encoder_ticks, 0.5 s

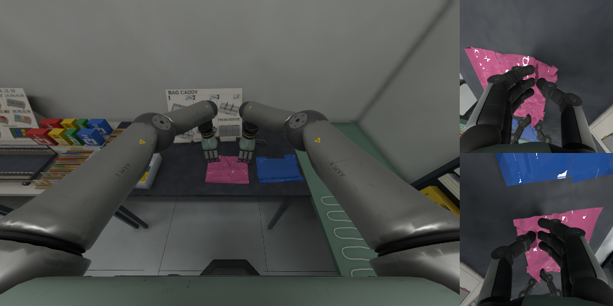R joints 88 -5 -134 34 -59 46 -40, 650 -69 788, -16 14 -98, -99 0 17, 0, tips 0 -9 144, 23 12 146, 0 8 146, -23 10 146. L joints 86 -4 -133 30 -63 46 -46, 653 84 789, -17 -14 -98, 99 -1 -17, 0, tips 0 9 144, 23 -12 147, 0 -8 146, -23 -10 147. Torso joints 707. Base. Head 0 49. Camera 135 0 1431, 65 0 -76, 0 -100 0
3045,1996,518,2436,1373,2569,1589,0,0,-9,144,23,12,146,0,8,146,-23,10,146,3031,2000,532,2394,1336,2574,1530,0,0,9,144,23,-12,147,0,-8,146,-23,-10,147,707,0,0,2048,2048,2603

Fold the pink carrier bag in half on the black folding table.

3039,1992,515,2426,1378,2568,1589,0,0,-8,144,23,12,147,0,6,145,-23,10,146,3025,1995,521,2382,1345,2580,1533,0,0,9,144,23,-12,147,0,-7,146,-23,-10,147,707,0,0,2048,2048,2603
